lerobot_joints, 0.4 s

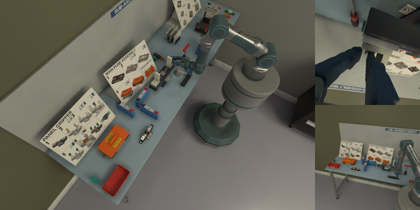R joints -42 59 124 21 -80 1, 547 348 121, 91 35 -23, -35 93 0, 15. Torso joints 306. Base. Camera -131 1174 1334, 32 -35 -88, -66 -75 6
{"j1.pos": -42.0, "j2.pos": 59.2, "j3.pos": 123.7, "j4.pos": 20.9, "j5.pos": -79.5, "j6.pos": 1.3, "grip.pos": 17, "t1.pos": 306.0, "forward.pos": 0.0, "left.pos": 0.0, "turn_left.pos": 0.0}

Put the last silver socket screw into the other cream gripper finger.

{"j1.pos": -42.4, "j2.pos": 59.3, "j3.pos": 123.4, "j4.pos": 21.3, "j5.pos": -79.3, "j6.pos": 1.2, "grip.pos": 17, "t1.pos": 306.0, "forward.pos": 0.0, "left.pos": -0.1, "turn_left.pos": 0.0}
